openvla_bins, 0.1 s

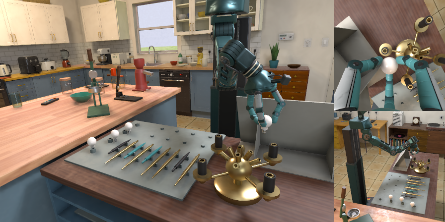R 316 30 693, 18 98 8, -98 17 9, 35, tips 0 -26 152, 23 13 153, -22 13 152. Base. Camera 481, -6 -95 -31

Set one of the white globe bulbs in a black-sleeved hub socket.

133 135 127 128 127 127 35 128 128 128 128 128 128 128 128 128 128 128 128
